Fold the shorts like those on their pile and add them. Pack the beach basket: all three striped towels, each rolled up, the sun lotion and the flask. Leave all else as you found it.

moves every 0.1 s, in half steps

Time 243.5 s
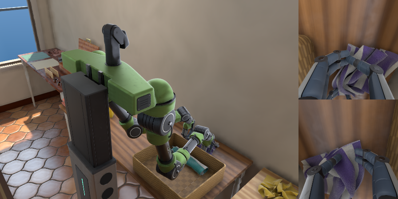C528 R600766568510599508424512436031t500475646i512524646m488523647e527718485 L572762605500600500577500564000t500503637i512495641m488495641e478712562

L496480500t500493498i500508498m500508498
Rm500501500 L490486497t500493498i500508498
L486492495t500511508i500493505m500494505
Lt500508507i500496504m500497504
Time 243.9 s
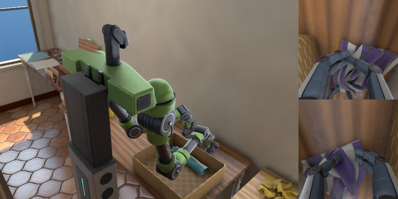C528 R600766568510599508424512436031t500475646i512524646m488524647e527718485 L571759605500600500577500564000t500504640i512496643m488496644e477713562

Lt500505505i500499503m500499503
Lt500498501i500502501m500503501
R498498500 Lt500496500i500503500
Lt500493497i500505498m500506498
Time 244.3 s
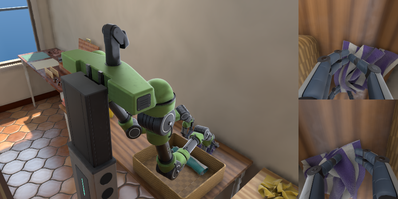C528 R600766568510599508424512436031t500475646i512524646m488524647e527718485 L570759604500600500577500564000t500507645i512494646m488495647e476713562

Lt500485492i500512494m500513494
Ri500501501 Lt500478487i500518491m500518490
Lt500480488
Lt500483490i500514493m500515492
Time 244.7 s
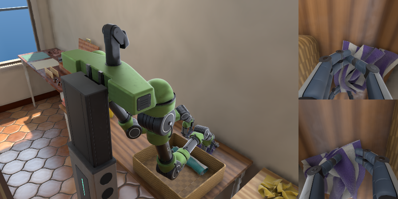C528 R600766568510599508424512436031t500475646i512524647m488524647e527718485 L570759604500600500577500564000t500502642i512499645m488499645e477713562

Rm500499500 L498508498t500491494i500508496m500509495
L496522498t500497498i500503498m500504498
L494536497t500503501i500498501m500499500
Ri500500499 L494542495t500503501i500498501m500498501
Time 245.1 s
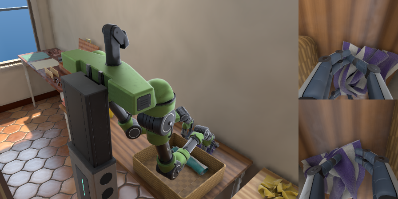C528 R600766568509599508424512436031t500475646i512524647m488523647e527718485 L570763604500600500577500564000t500505643i512497645m488497646e476713562

L494536497
L496528498
L496516498
Lt500499500i500501500m500501499
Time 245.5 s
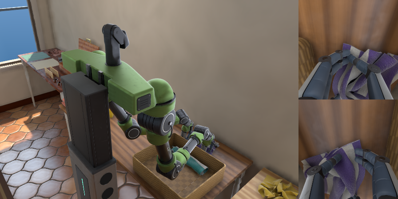C528 R600766568509599508424512436031t500475646i512524646m488523646e527718485 L570767604500600500577500564000t500506643i512497646m488497646e475714561

L494504495t500490496i500507497m500508496
Rt500500499 L493504493t500482490i500513493m500514492
L487502491498500502500t500481489i500515492m500516492
Rm500501500 L483502486m500515492
